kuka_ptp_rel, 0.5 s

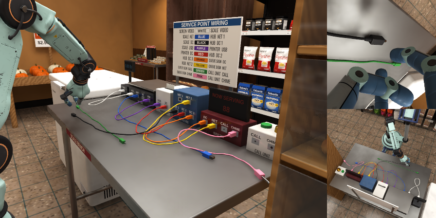R joints -34 0 113 36 42 -85, 341 356 860, -3 59 -81, -4 81 59, 31, tips 0 29 102, 18 11 147, -19 10 147. Torso joints 30. Base. Camera 31 -738 1153, 57 77 -28, 81 -59 1

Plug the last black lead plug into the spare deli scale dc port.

PTP_REL {A1 0.15, A2 1.47, A3 -0.01, A4 0.81, A5 0.76, A6 -4.35}
GRIP(31.0)
